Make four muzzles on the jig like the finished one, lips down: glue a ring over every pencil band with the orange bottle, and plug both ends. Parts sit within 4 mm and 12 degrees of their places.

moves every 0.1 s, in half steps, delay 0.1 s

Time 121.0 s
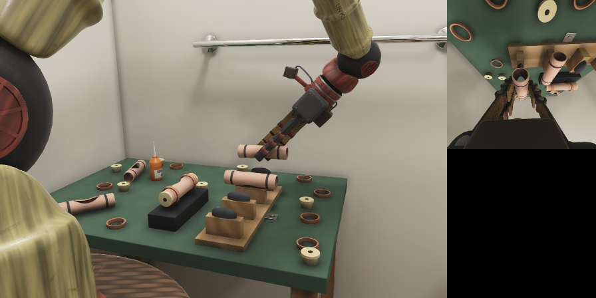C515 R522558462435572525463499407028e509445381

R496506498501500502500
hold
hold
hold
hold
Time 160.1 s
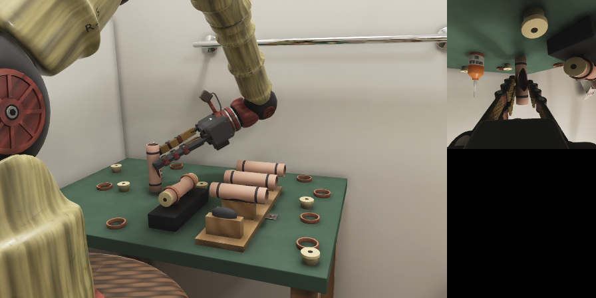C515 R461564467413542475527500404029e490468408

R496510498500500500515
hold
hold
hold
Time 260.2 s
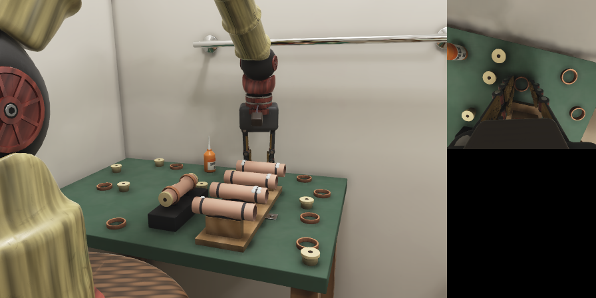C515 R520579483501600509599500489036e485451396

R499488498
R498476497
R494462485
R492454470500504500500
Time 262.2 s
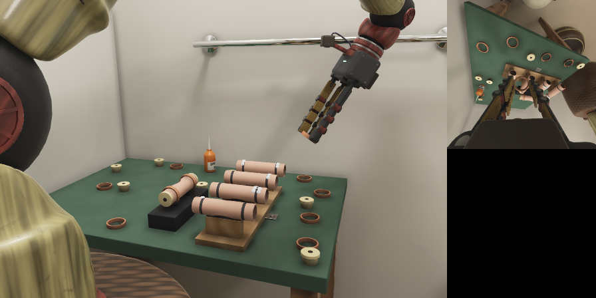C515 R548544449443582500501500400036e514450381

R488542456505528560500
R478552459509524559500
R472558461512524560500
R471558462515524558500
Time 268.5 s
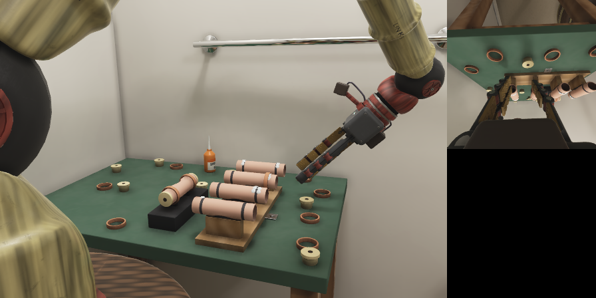C515 R544565447439576523464499407050e522454374

R538500538472500424500
R536504537473500426500
R529510534474500432500
R522518526479500448500
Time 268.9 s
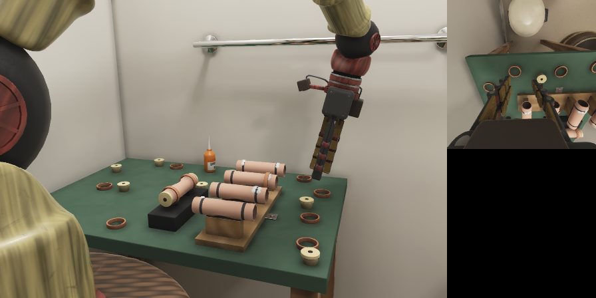C515 R552566454485599505463499407050e506444380

R516524519486500464500
R509524507492500479500
R502518499
R496508498
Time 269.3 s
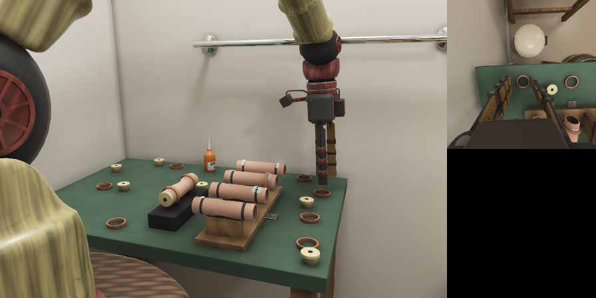C515 R555571458507600496463499407050e500446386

R496502498
hold
hold
hold
R493502495
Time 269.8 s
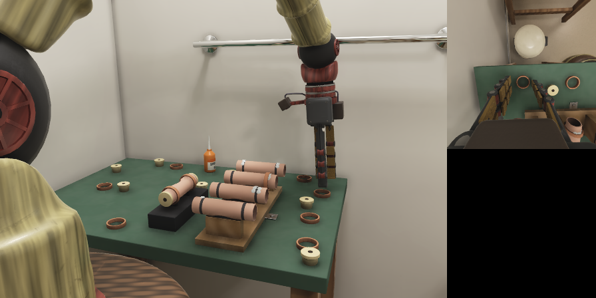C515 R555572458508600497463500407050e499446387

R487508494
R488518495
R494526497
R498528497
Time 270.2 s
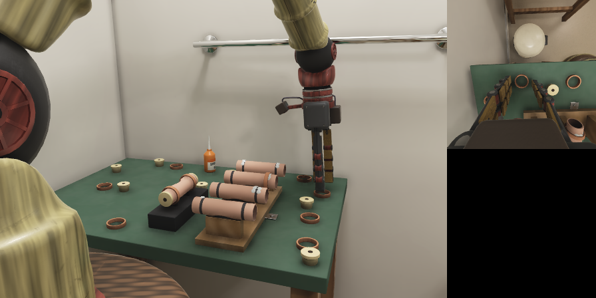C515 R553575458508600497463500407050e499446387

R499518498500500500480
R499504498
R499498498502500499500
hold
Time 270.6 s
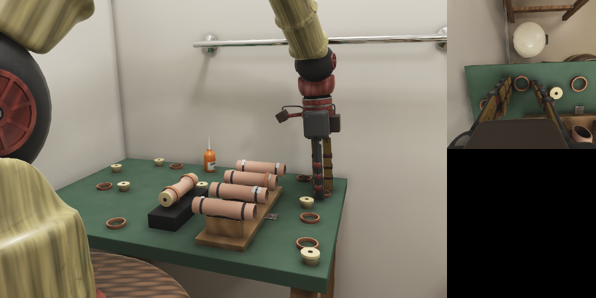C515 R553579457508600496463499407050e500449388

hold
hold
hold
hold
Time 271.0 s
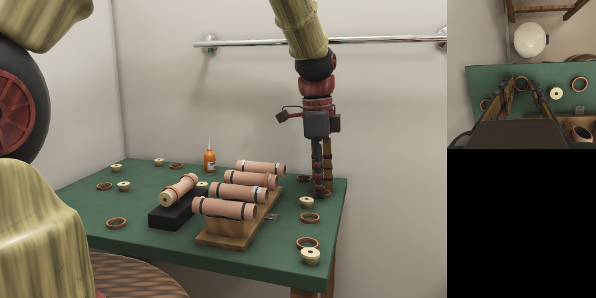C515 R554579458508600497463500407036e500449388

hold
hold
R498498497500500500490
hold
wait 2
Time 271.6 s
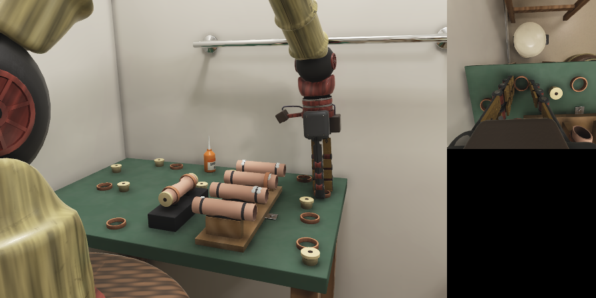C515 R554579457508600497463500407036e500449388

hold
hold
R497496499
R497490499
R498482497502500503500
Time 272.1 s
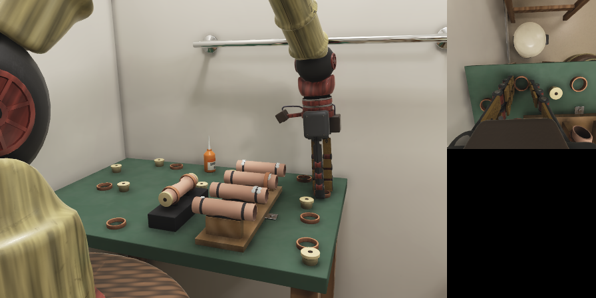C515 R553579457508600497463500407036e500449388

R497470495505500513500
R498462492512500528500
R494464490517500545500
R495472487524500560500
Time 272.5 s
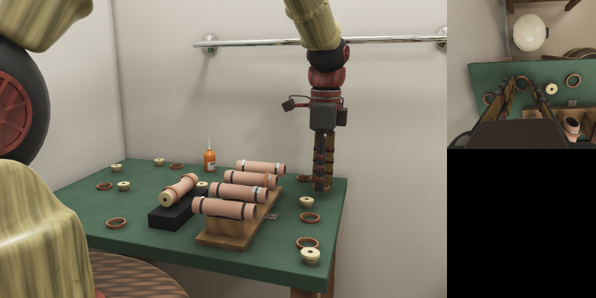C515 R553573457495600502463500407036e502447385

R493478488528500572500
R490480487531500577500
R488482488532500579500
R486484487532500579500
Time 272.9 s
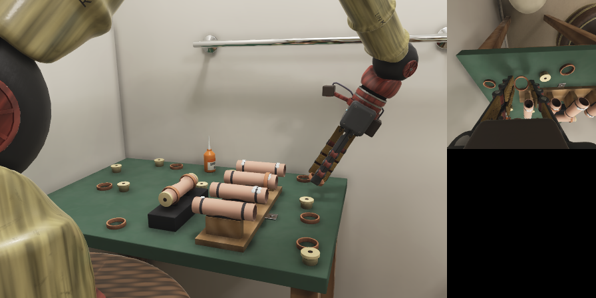C515 R552570455455588517464499407036e518455380

R486488487532502579500
R483490487531502577500
R478492490531500572500
R471494494528500564500
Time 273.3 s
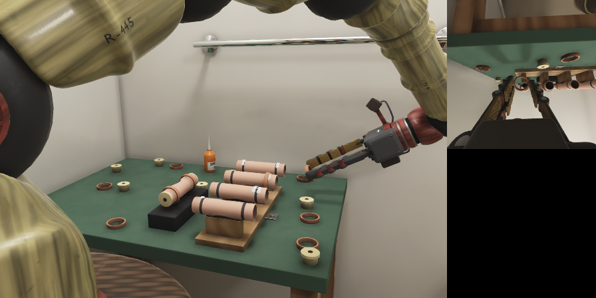C515 R549567453415542533463500407036e534478377

R465500500519500549500
R464502505512500532500
R469502507507500517500
R477502504
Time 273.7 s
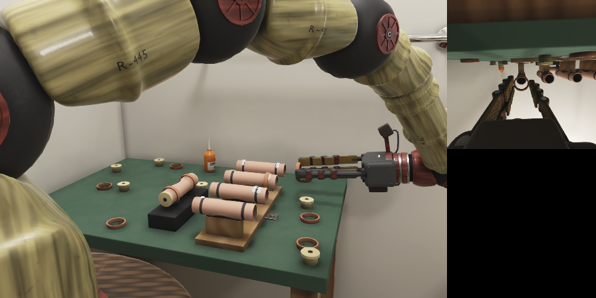C515 R543567454407510536463500407036e539496378

R487500501
hold
hold
hold
hold
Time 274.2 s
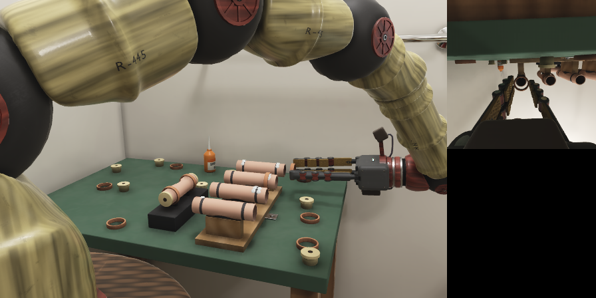C515 R541568454407508537463500407036e538498379

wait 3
R496494498
R493492500499500498500
R488492503
R484494505
R481498504
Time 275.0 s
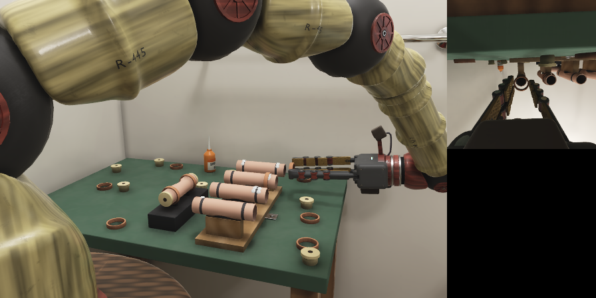C515 R540568454407509537463500407036e538496380

R483496503
R485496502
R488494503
hold
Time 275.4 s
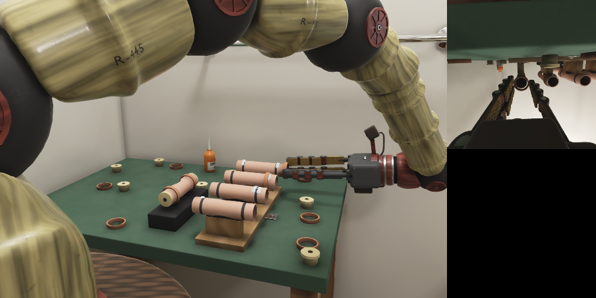C515 R537568456407509537463500407036e536494380

hold
hold
R491496501
R483496503
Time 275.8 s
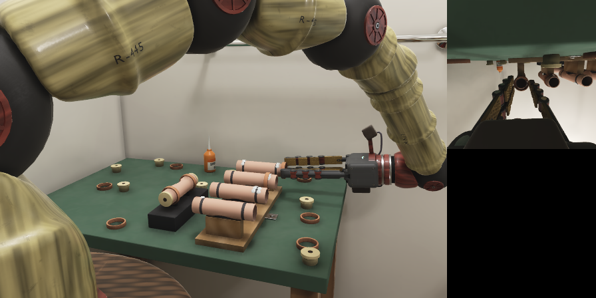C515 R536568456407510537463500407036e536494381

R478496506
R478496506
R485496502
hold
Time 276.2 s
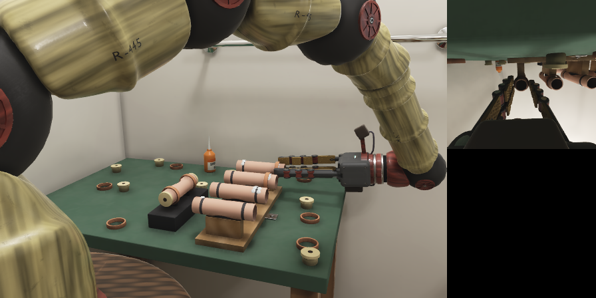C515 R533568457407510537463500407036e535492382

hold
R501496497
hold
R501496497
hold
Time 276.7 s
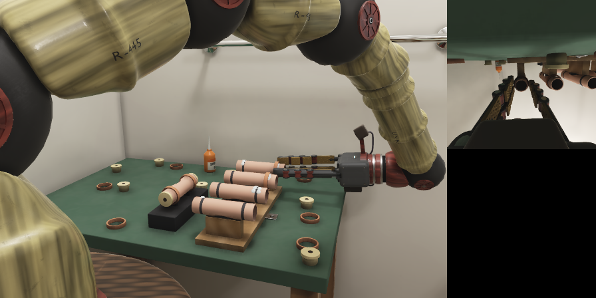C515 R533568458407509537463500407036e534492382

hold
hold
R496496498
R495496499
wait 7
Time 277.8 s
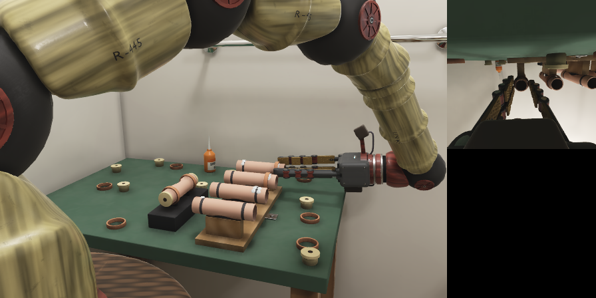C515 R533568457407509537463500407036e534492382

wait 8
R499496498
R501496497
hold
hold
hold
R498496497500500500514
R496496498
hold
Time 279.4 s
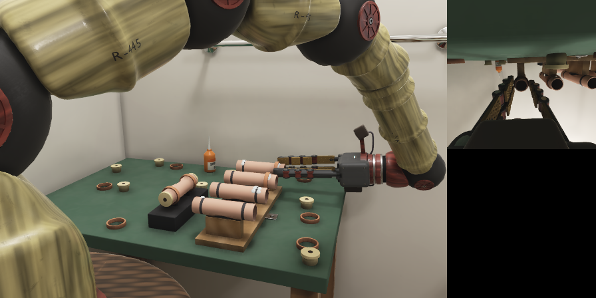C515 R533568457407509537463500407036e534493382

hold
hold
hold
R499496498
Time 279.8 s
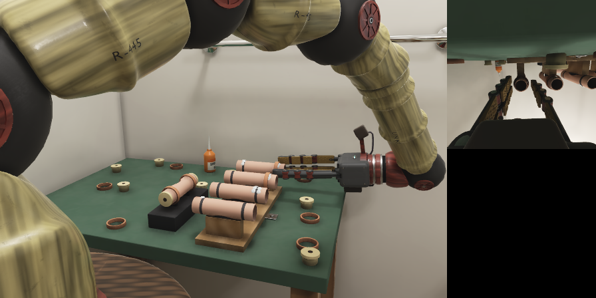C515 R533568457407509537463500407050e534492382

hold
R499494498
R501486497
R502476496
R504462495499500494500
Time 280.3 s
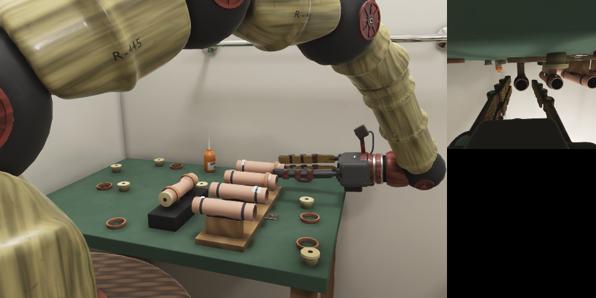C515 R533567457407509536463500407050e534492382

R505450493496496486500
R501446495490490471500
R498456497484484456500
R488468500482478441500
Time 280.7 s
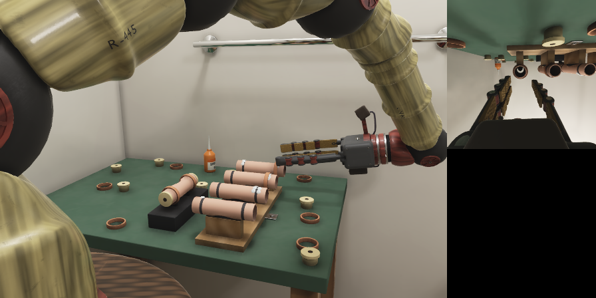C515 R534560457408516535465501406050e533481381

R484480500483474431500
R479486500483472424500
R478486501487470422500
R467486503493468428500
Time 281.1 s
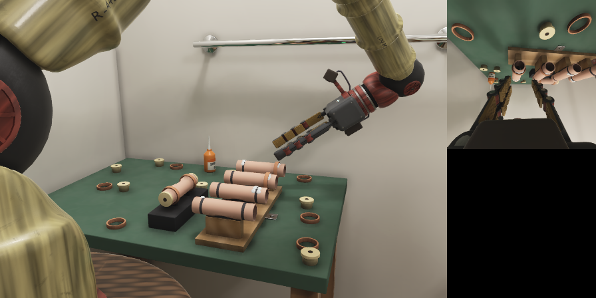C515 R532555457419556517480501402050e520459383

R454488508497462435500
R428492516502452448500
R403494529505442460500
R381498535504432472500
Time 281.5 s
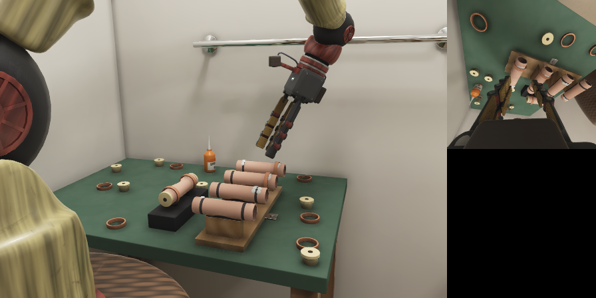C515 R522554459457590497509501400050e499442385

R370498539506428478500
R364500538509426483500
R362502534511426487500
R358508530514424487500
